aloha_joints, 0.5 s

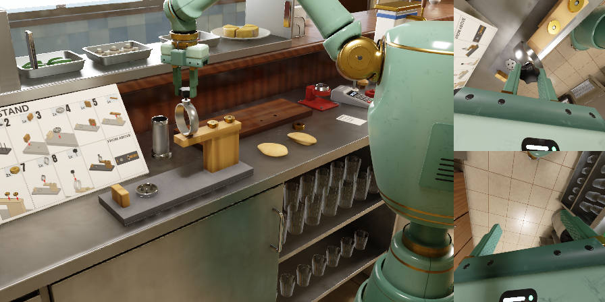R joints 4 137 5 126 154 -78 63, 335 -340 1183, 0 0 -100, 22 98 0, 110. L joints 167 36 65 94 14 76 -163, -47 664 1179, 0 1 -100, -19 -98 -1, 31. Torso joints 379. Base. Camera -1148 356 1557, 89 16 -43, 18 -98 1
[2.911, 0.627, 1.138, 1.643, 0.243, 1.326, -2.840, 0.28, 0.064, 2.395, 0.080, 2.190, 2.694, -1.366, 1.107, 1.00, 0.379, 0.000, 0.000, 0.000]

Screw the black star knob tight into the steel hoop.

[2.910, 0.627, 1.139, 1.647, 0.245, 1.321, -2.839, 0.56, 0.065, 2.395, 0.079, 2.190, 2.694, -1.367, 1.107, 1.00, 0.379, 0.000, 0.000, 0.000]
